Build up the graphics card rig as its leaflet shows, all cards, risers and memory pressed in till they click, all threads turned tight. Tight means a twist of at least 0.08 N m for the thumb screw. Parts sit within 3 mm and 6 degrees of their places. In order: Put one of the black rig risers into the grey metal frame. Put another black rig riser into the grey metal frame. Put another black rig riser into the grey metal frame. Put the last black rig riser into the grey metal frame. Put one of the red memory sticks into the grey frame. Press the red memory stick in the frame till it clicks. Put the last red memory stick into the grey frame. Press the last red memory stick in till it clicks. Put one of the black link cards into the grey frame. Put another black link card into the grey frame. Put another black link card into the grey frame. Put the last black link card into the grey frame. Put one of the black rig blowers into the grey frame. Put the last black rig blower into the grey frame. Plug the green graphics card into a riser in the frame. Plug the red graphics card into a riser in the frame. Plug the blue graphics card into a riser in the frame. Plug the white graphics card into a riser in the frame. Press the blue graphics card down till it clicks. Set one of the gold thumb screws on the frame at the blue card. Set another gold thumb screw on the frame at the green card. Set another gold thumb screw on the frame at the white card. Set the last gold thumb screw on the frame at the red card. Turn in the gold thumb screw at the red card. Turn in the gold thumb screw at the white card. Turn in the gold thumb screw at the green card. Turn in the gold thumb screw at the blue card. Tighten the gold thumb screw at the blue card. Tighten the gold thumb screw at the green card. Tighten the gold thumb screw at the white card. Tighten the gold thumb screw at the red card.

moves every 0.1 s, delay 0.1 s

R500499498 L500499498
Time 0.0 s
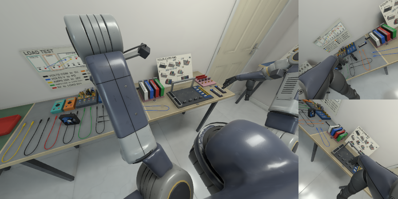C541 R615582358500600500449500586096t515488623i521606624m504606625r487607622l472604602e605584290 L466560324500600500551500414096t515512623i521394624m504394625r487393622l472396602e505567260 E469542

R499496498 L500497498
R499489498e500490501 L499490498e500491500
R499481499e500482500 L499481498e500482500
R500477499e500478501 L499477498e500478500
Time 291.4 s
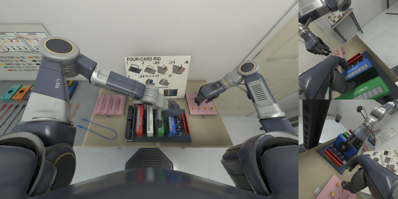C557 R576624326500600500401500483038t515520625i524573626m506573625r490540566l479539560e614593262 L528631305501600501400501495040t516481625i523426626m507425626r490459564l479461559e432547319 E500557

Lt500495500i500505500m500505500r500501502
Lt499494500i500506500m500506500
Li500506500m500506500
Li500501500m500499500
Lt501484496i499508498m499508497r500500499l500499499
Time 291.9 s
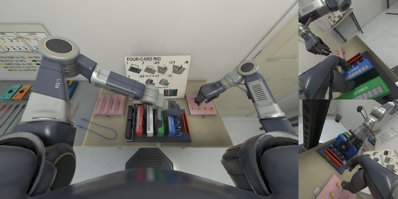C557 R576624326500600500401500483038t515520625i524573626m506573625r490540566l479539560e614593262 L528631305501600501400501495032t515477625i524430626m507429626r490460566l479461559e432547319 E500557

Lt503469489i498515495m499515494r500500497l501500498
Lt505459481i498522492m499522490l501500497
Lt505461482m499521491r500500497l501500497
Lt505461482i498523492m499522491r500500497
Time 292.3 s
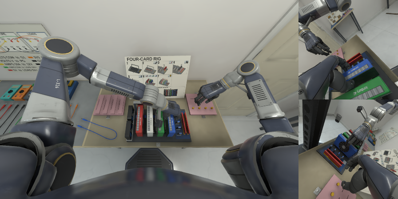C557 R576624326500600500401500483038t515520625i524573626m506573625r490540566l479539560e614593262 L528631305501600501400501495029t515474624i523431625m507430625r490460564l479461558e432547319 E500557

L499500499r500500497l501500498
L498501499r500500497l500500498
L496503499
L495505498500500499500r500499497l500500498
L495507498
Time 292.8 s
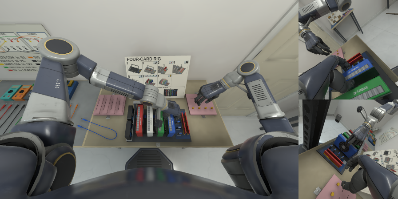C557 R576624326500600500401500483038t515520625i524573626m506573625r490540566l479539560e614593262 L528631305502600501400502495028t516474624i525431625m507430625r490460560l479461554e431548319 E500557

L494509499500500500500
L494511499r500499498l500499499
L493513499e500505500
L492514499500500501500e499506500
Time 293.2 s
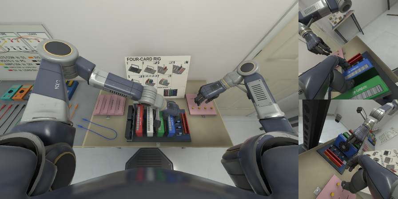C557 R576624326500600500401500483038t515520625i524573626m506573625r490540566l479539560e614593263 L528632305504600501400504495028t516474624i525431625m507430625r490459558l479461553e430549319 E500557

L492515499t504461483i496522493r499499499l500499499e497508501
Le500509501
hold
hold
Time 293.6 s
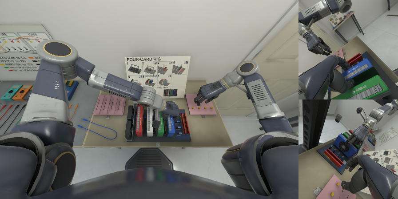C557 R576624326500600500401500483038t515520625i524573626m506573625r490540566l479539560e614593263 L527632306505600501400505495028t515473623i524431625m507429625r490458556l478459551e429549319 E500557

hold
L495511499
L497507499499500503500
L499504499499500503500
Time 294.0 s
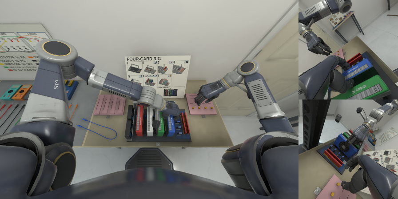C557 R576623326500600500401500483038t515520625i524573626m506573625r490540566l479539560e614592263 L527631305505600501400505495028t515473623i524431625m507429625r490458556l478459551e429549319 E500557

L500501499500500503500
L500501499
hold
hold
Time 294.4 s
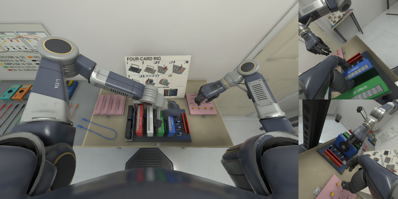C557 R576623326500600500401500483038t515520625i524573626m506573625r490540566l479539560e614592263 L528631305502600500400502495028t515474624i524431625m507430625r490458556l478459551e431547319 E500557

hold
L500501499500499501500
L501501499
hold
L500501499500500501500t505459482i498520493m498520492r500499499l500499500
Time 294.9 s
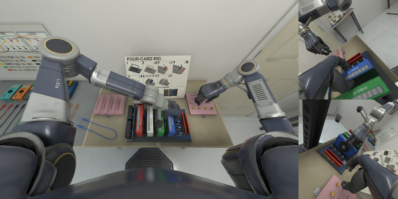C557 R576623326500600500401500483038t515520625i524573626m506573625r490540566l479539560e615592263 L528631305501600500400501494028t515475624i524432625m507431625r490458556l478459551e432547319 E500557

hold
hold
Ll502502504
hold
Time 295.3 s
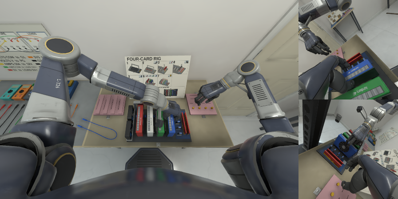C557 R576623326500600500401500483038t515520625i524573626m506573625r490540566l479539560e615592263 L528631305501600500400501494028t515475624i524432625m506431625r490457556l478458551e432547319 E500557

hold
Ll502502503
Ll502502503
Ll502502503
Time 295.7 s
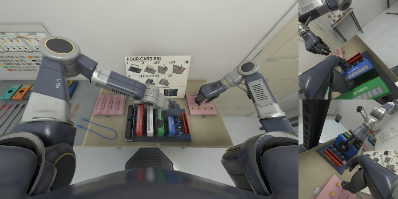C557 R576623326500600500401500483038t515520625i524573626m506573625r490540566l479539560e615592263 L528631305501600500400501494028t515475624i524432625m506431625r490457556l479461555e433547319 E500557

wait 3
L500499499
L500496499
L501494499
L502493499e504493499
